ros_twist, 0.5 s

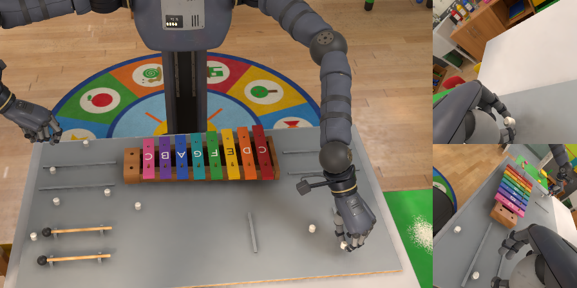R 466 -375 139, 0 0 -100, 6 100 0, 35, tips 15 22 124, 24 72 125, 6 72 125, -10 41 66, -22 39 60. L 768 359 37, 0 0 -100, -90 -45 0, 3, tips 15 -33 124, 16 -58 125, 6 -44 69, -10 -40 61, -21 -39 55. Camera 1476 -10 1104, -70 6 -71, 7 100 1

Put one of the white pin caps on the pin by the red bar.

right_twist: {linear: {x: 0.000, y: 0.000, z: 0.000}, angular: {x: 0.00, y: 0.00, z: 0.00}}
right_gripper: {position: 0.035}
right_thumb: {thumb_x: 0.000, thumb_y: 0.000, thumb_z: 0.000}
right_index: {index_x: 0.000, index_y: 0.000, index_z: 0.000}
right_middle: {middle_x: 0.000, middle_y: 0.000, middle_z: 0.000}
right_ring: {ring_x: 0.000, ring_y: 0.000, ring_z: 0.000}
right_little: {little_x: 0.000, little_y: 0.000, little_z: 0.000}
left_twist: {linear: {x: -0.192, y: -0.124, z: 0.060}, angular: {x: 0.00, y: 0.00, z: 0.00}}
left_gripper: {position: 0.000}
left_thumb: {thumb_x: 0.001, thumb_y: 0.003, thumb_z: 0.002}
left_index: {index_x: -0.001, index_y: -0.001, index_z: 0.002}
left_middle: {middle_x: 0.000, middle_y: 0.000, middle_z: -0.005}
left_ring: {ring_x: -0.002, ring_y: -0.002, ring_z: -0.004}
left_little: {little_x: -0.001, little_y: -0.002, little_z: -0.003}
